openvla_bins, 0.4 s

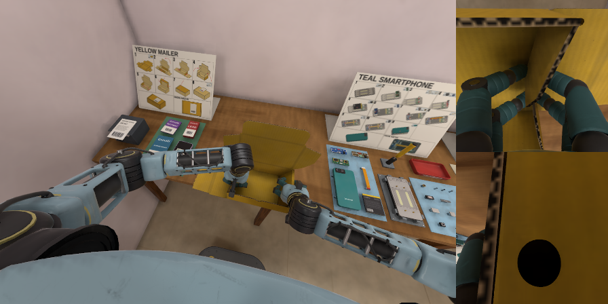R 236 130 640, 19 -14 97, -96 -24 15, 35, tips 19 -15 131, 19 36 131, -19 24 131, -19 -13 132. L 26 112 668, -5 43 90, -97 -25 7, 0, tips 19 3 129, 19 -12 128, -19 -5 127, -19 10 129. Base. Head 12 55. Camera 629, 0 -57 -82

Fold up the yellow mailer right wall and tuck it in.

128 128 128 128 128 128 0 127 150 115 128 92 114 128 95 109 128 157 105 128 128 128 128 128 128 0 128 128 128 128 128 128 128 128 128 128 128 128 128 128 128 128 128
